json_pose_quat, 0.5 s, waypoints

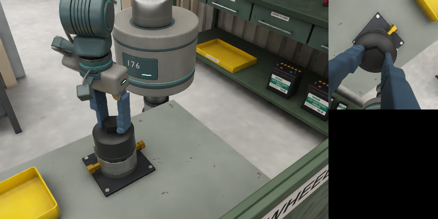R 593 125 143, 0 0 -100, -7 -100 0, 38. Base. Camera 999 423 567, -73 -28 -62, -36 93 1
{"arm": {"position": [0.593, 0.125, 0.143], "rotation": [0.001, 0.999, -0.036, -0.002], "gripper": 0.038}, "base": [0.000, 0.000, 0.000]}

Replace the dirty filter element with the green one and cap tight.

{"arm": {"position": [0.594, 0.124, 0.147], "rotation": [0.003, 0.999, -0.031, -0.006], "gripper": 0.060}}
